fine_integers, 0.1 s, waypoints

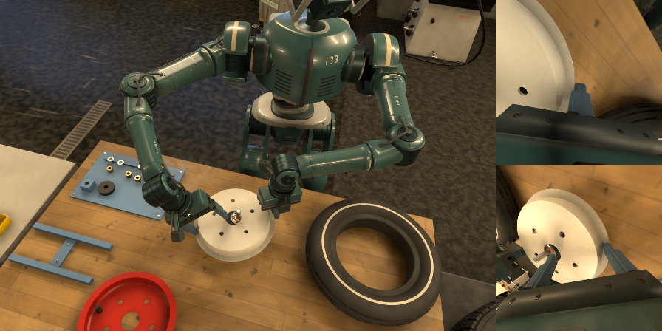R 504 -235 84, -17 47 -86, 30 -81 -50, 88. L 438 -51 53, -1 -1 -100, -36 93 0, 0. Base. Camera 981 -126 894, -65 -2 -76, -8 100 5
50447,-23484,8390,-25808,-4556,1258,8815,43835,-5138,5338,5758,-30729,49,0,0,0,0

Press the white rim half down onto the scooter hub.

50416,-23432,8289,-25763,-4516,1205,8822,43892,-5180,5264,5758,-30713,59,33,-19,-2,1
